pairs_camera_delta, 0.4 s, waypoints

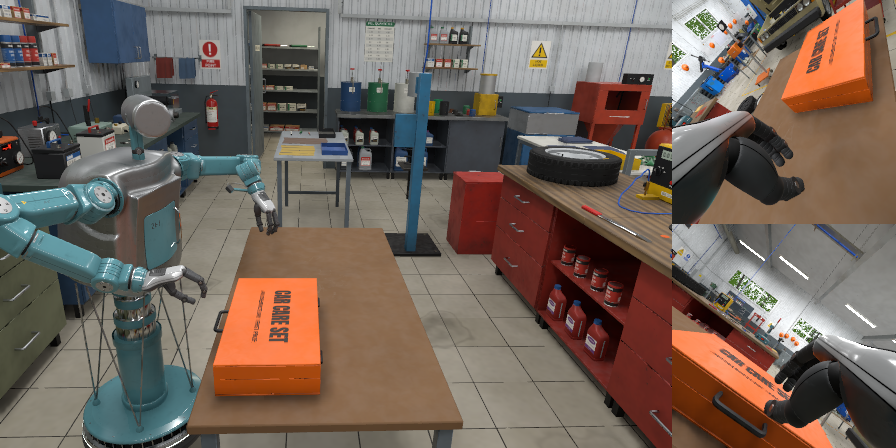R -371 191 1266, 60 67 43, 79 -60 -17, 24, tips 15 27 124, 21 66 125, 4 66 125. L -253 21 1704, -3 94 34, -76 -24 60, 27, tips 15 -26 124, 21 -68 125, 4 -68 125. Base. Camera 1580, 3 -94 -34

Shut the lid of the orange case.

done
